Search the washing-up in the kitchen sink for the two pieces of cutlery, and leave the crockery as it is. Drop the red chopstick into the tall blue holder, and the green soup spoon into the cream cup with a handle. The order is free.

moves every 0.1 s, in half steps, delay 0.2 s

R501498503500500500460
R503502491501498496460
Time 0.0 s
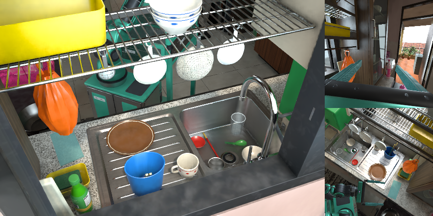C541 R407612521432507427428512568128e481634671

R506510470505498491460
R508520444511496485500
R515530423516492478500
R519540411516490472460
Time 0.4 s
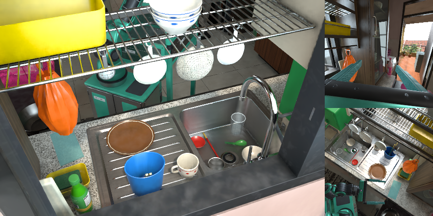C541 R408615514434515426427514567108e479629666

R523546406518490470460
R529550408518490470460
R534552412518490470460
R539558414519490468460
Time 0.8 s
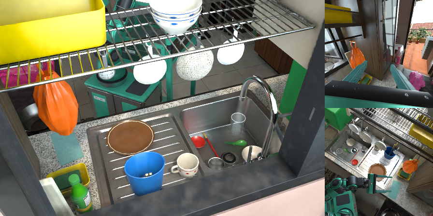C541 R412625494445538426427521565080e467615649

R542558424517490468485
R546558433517490468500
R549560447517492468500
R553564461517492468500e394474401
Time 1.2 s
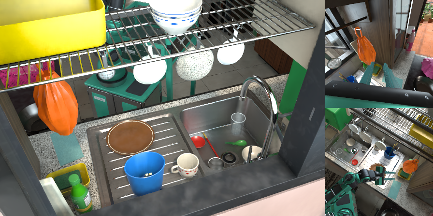C541 R421638476462560429429530564035e451606630

R553562475514494471500e395482410
R553560488513496475500e389488408
R553558499514498477500e384496404
R556562504513498479500e386504399
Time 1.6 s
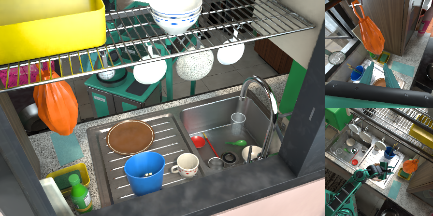C541 R433652467480574436435538565035e433602616

R560566510511500479500
R572574518513500479500
R585576524515498480500
R587576525515500480500
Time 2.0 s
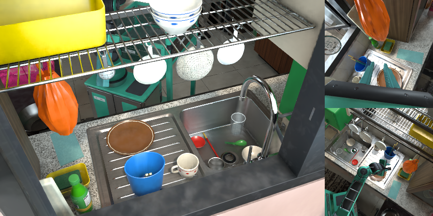C541 R447667467492582444441542569035e418603602

R583572528515504482500
R585572529514504484500e468528407
R585570529516504484500e474532403
R585570530516504484500e484534404
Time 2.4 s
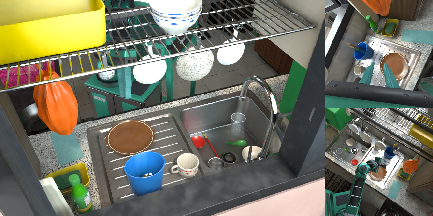C541 R465684472503588453448541575035e411606589

R585566529515506486500e491536406
R586564527515506486500
R588568527517506487500
R586566527515504486500
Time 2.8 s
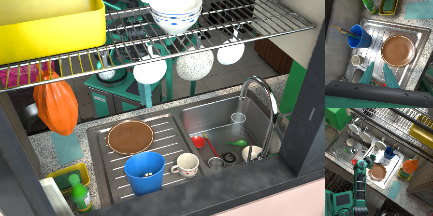C541 R484700477511592464456537582035e411612572

R589568525515504486500
R588566527517506487500e517556406
R589566525516506489500e520562408
R585566524515506488500
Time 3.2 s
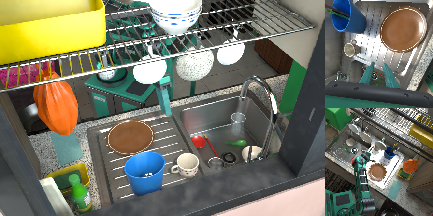C541 R504715482519595474463531588035e416621556

R587566523515506488500
R585562522516506489500
R589566523516506489500
R587568523515506488500e535576427
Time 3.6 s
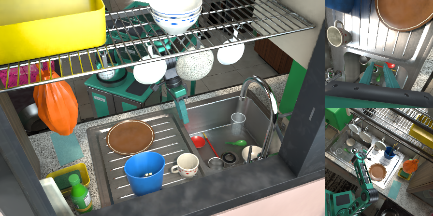C541 R522730487526595485470523593035e424632541

R585568524515506488500e535580432
R585568522514508490500e537580439
R585566524514508490500
R583566523515506488500
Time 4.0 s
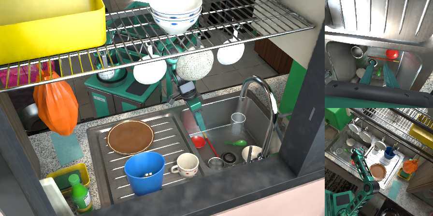C541 R542746491533594494477514596035e434647529

R581566523515506488500
R577564522514508490500
R569556521511506491500e528578465
R552540515507504492500
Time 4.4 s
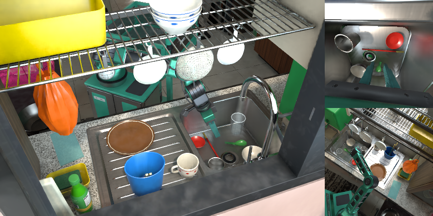C541 R559761496540592503483504598035e445661521

R534526511506504494500
R519512506
R509506503
R505502504501500498500
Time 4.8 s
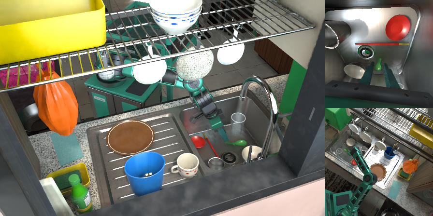C541 R568767498543590506485500599035e450670518

hold
hold
hold
hold
